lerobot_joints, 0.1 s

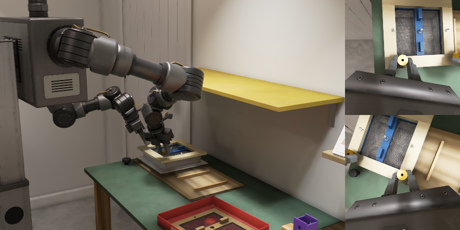R joints 71 18 -108 98 -47 -42 -49, 524 -55 875, 42 21 -88, 45 -89 0, 25. L joints 23 10 -23 96 -69 -73 -105, 541 109 875, 44 -16 -88, -35 -94 0, 25. Torso joints 859. Base. Camera -462 -1445 1456, 58 78 -24, 80 -60 0
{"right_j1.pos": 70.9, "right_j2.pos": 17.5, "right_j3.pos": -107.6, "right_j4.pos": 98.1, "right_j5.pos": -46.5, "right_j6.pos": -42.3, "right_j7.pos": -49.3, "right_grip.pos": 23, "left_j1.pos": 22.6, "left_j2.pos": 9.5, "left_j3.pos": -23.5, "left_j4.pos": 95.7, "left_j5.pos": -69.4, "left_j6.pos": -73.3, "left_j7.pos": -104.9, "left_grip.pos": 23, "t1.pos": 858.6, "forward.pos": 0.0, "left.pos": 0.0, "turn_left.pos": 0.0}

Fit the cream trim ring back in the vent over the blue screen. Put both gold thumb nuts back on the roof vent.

{"right_j1.pos": 71.5, "right_j2.pos": 16.5, "right_j3.pos": -105.9, "right_j4.pos": 89.3, "right_j5.pos": -45.8, "right_j6.pos": -37.7, "right_j7.pos": -50.8, "right_grip.pos": 1, "left_j1.pos": 28.6, "left_j2.pos": 11.2, "left_j3.pos": -27.6, "left_j4.pos": 87.3, "left_j5.pos": -59.1, "left_j6.pos": -70.4, "left_j7.pos": -107.8, "left_grip.pos": 1, "t1.pos": 858.6, "forward.pos": 0.0, "left.pos": 0.0, "turn_left.pos": 0.0}
